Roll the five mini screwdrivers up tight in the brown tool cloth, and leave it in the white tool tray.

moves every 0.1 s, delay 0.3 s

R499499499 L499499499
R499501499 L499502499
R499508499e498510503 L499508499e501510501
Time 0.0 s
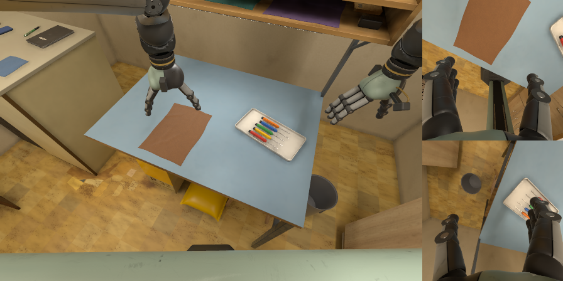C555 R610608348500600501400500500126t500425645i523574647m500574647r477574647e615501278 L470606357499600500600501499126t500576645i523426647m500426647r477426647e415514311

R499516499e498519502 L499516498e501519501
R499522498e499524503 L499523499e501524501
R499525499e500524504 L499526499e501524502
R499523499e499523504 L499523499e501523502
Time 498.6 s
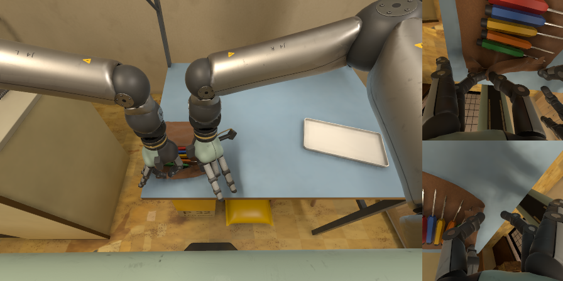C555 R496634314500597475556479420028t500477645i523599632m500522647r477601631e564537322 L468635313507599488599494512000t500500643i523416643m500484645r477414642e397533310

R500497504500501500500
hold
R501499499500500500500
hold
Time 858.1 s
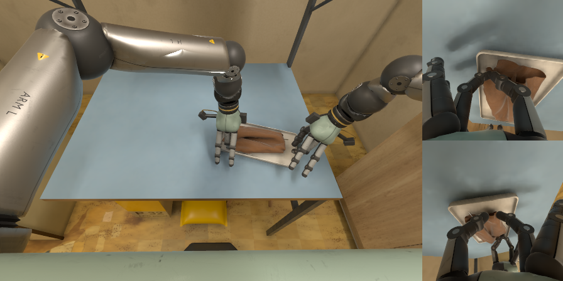C555 R570632336461592502470490405012t500484645i523602629m500514647r477601631e635541273 L516639344510598484530512595000t500504644i523411640m500494648r477411640e447540322

L500493500i500502501r500502501
L500492499i500504502r500504502
L499491500i500504502r500504502
L499490501
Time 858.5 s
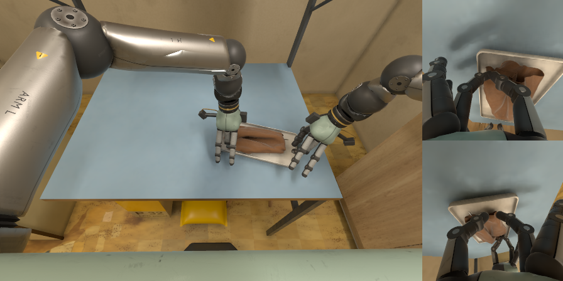C555 R570632336461592502470490405012t500484645i523602629m500514647r477601631e635541273 L516638344510598484530512595000t500504644i523415642m500494648r477415642e448540322

L500489501i500503501r500503501
L500489501t500493497i500501500m500516492r500501500
L500489501500499500500i500495497r500496497
L500489501t500495497i500503501m500513493r500503501
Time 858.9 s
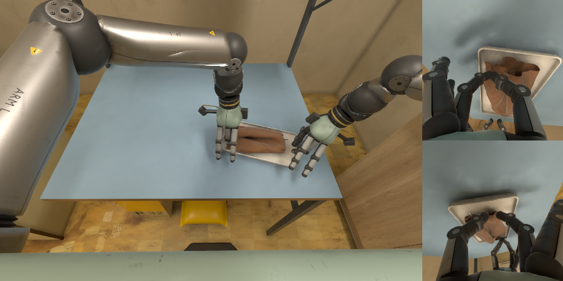C555 R570632336461592502470490405012t500484645i523602629m500514647r477601631e635541273 L516634345510598484530512595000t500504644i523419644m500494648r477419644e447538322

L500493500t500497498i500507503m500510495r500507503
Lt500499498i500504502m500507496r500504502
Lt500500499i500495498m500505498r500495498
Lt500499499i500488494m500506497r500488494
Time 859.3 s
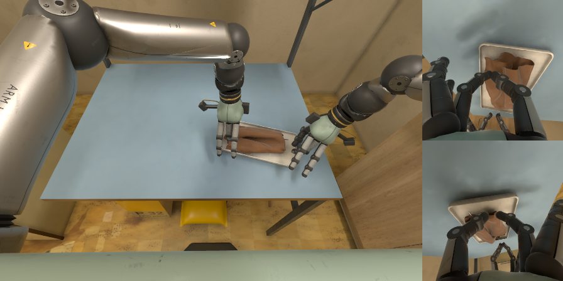C555 R570632336461592502470490405012t500484645i523602629m500514647r477601631e635541273 L517630346510598484529512595000t500505645i523419644m500493648r477420644e448535321

Li500489494
L498500498t500501499i500490494m500502498r500490494
L497500497t500506500i500488492m500496499r500488492
L497501497500501500500t500510500i500486490m500492500r500485490
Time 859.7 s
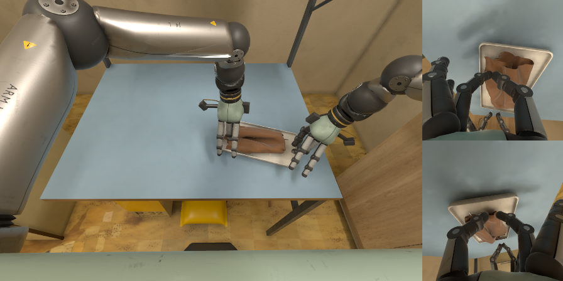C555 R570632336461592502470490405012t500484645i523602629m500514647r477601631e635541273 L517630346510598484529512595000t500507644i523416642m500493647r477416642e448535321

L498501497m500492500r500488491
L498503497t500506500i500493494
L499505498t500502500m500498500
L499507499
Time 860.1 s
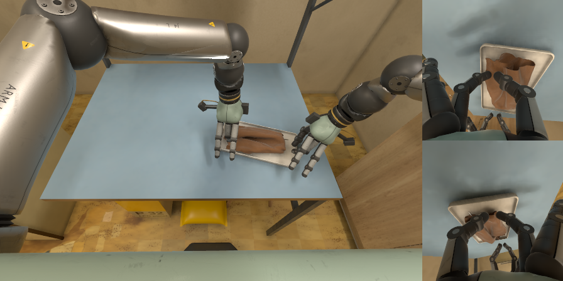C555 R570632336461592502470490405012t500484645i523602629m500514647r477601631e635541273 L516630345510598484530513595006t500513644i523402633m500489647r477402633e447535321

L499507499m500501500
L499506499
L499506499t500499501
L499506499m500501500
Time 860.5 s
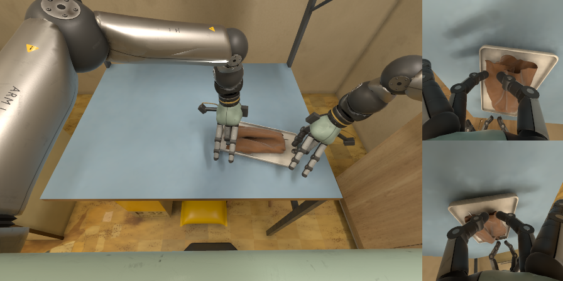C555 R570632336461592502470490405012t500484645i523602629m500514647r477601631e635541273 L516633345510598484530513595013t500516644i523398629m500485647r477397629e447536322

L499506499t500498501
Lt500499500
hold
hold
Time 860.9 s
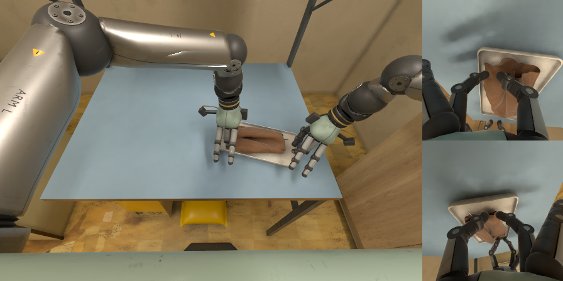C555 R570632336461592502470490405012t500484645i523602629m500514647r477601631e635541273 L516636345510598484530513595012t500516645i523397629m500486647r477397629e448538322

L499499500t500503500m500497500
L500500501t500507500m500494500
L500500502501500500500m500494500
L500500501
hold
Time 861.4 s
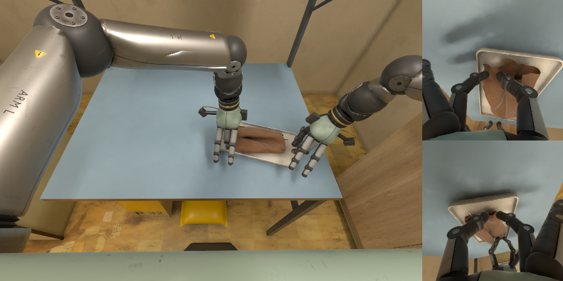C555 R570632336461592502470490405012t500484645i523602629m500514647r477601631e635541273 L516636345510598484530512595013t500516645i523397629m500486647r477397629e448539322

L499500499t500501500
hold
L499499499
hold
hold
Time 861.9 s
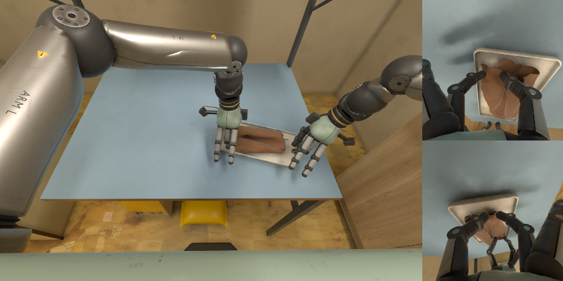C555 R570632336461592502470490405012t500484645i523602629m500514647r477601631e635541273 L517637346509598485530512595023t500522645i523397629m500480647r477397629e449539322

L500500499
L500502499501499499500
L501504499502499499500
L501505499502500499500
L500504498502500499500
L499503498
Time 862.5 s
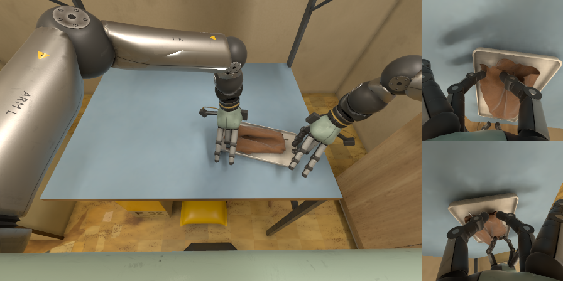C555 R570632336461592502470490405012t500484645i523602629m500514647r477601631e635541273 L517638346510598486529511595024t500522645i523397629m500480647r477397629e448540322

hold
L499501499
Lt500502501
hold
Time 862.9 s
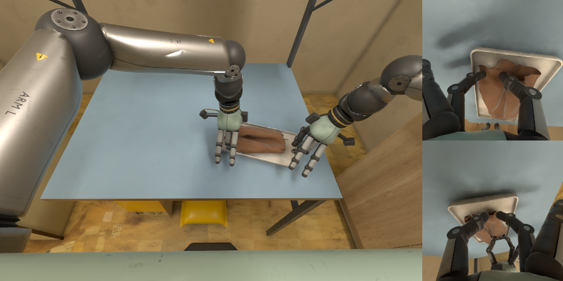C555 R570632336461592502470490405012t500484645i523602629m500514647r477601631e635541273 L518639346511599488529508595022t500520644i523397629m500480647r477397629e447540322

L499501498
hold
Lt500503501
Lt500498501m500504500
Lt500496501m500506500
hold
Lt500495500m500506500
Lt500495500m500506500
Lt500495500m500506500
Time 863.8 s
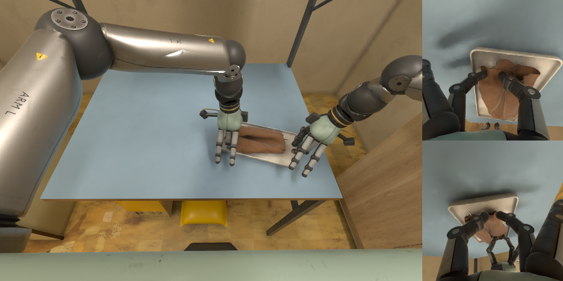C555 R570632336461592502470490405012t500484645i523602629m500514647r477601631e635541273 L518639346511599488529508595017t500518645i523397629m500484647r477397629e447540322

Lt500496500m500506499
Lt500496500m500506499
Lt500496500m500506499
Lt500496500m500505500
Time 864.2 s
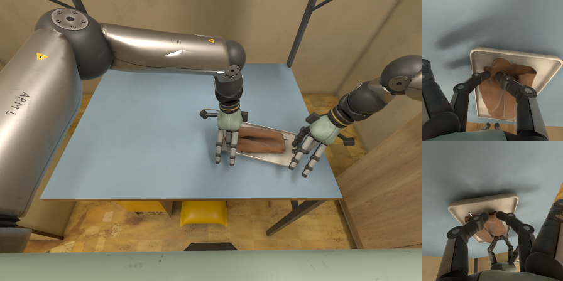C555 R570632336461592502470490405012t500484645i523602629m500514647r477601631e635541273 L518639346511599488529508595007t500513645i523397629m500489647r477397629e447540322

L499502498t500496500m500505500
Lt500495500m500505500
L498501499m500506499
Lt500495500m500505499
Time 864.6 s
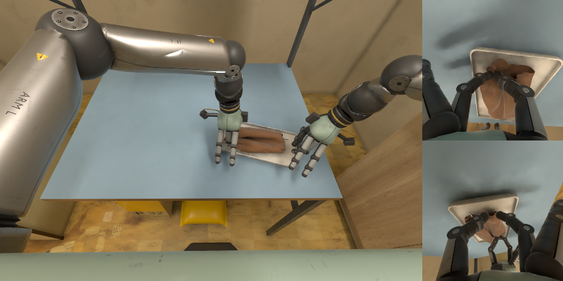C555 R570632336461592502470490405012t500484645i523602629m500514647r477601631e635541273 L518639346511599488529508595000t500510645i523397629m500494647r477397629e447540322

Lt500494498i500501501m500511495r500501501
Lt500484492i500504504m500526485r500504504
Lt500476485i500506505m500539472r500506505
Lt500474483i500506505m500542468r500506505
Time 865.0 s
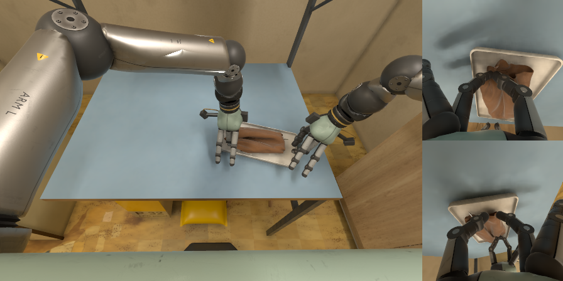C555 R570632336461592502470490405012t500484645i523602629m500514647r477601631e635541273 L518639346512599488529508595000t500507646i523397629m500495648r477397629e447541322

Li500506505r500508506
Li500506505r500506504
Li500507505
Lt500476485i500507505m500542469r500501500
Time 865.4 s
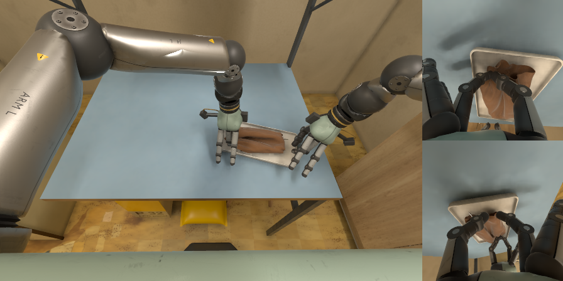C555 R570632336461592502470490405012t500484645i523602629m500514647r477601631e635541273 L518639346511599488529508595000t500505644i523403634m500495648r477405636e447541322

Li500504503
L499498499i500505503r500497498
L499497499i500503502
L499496499i500501500
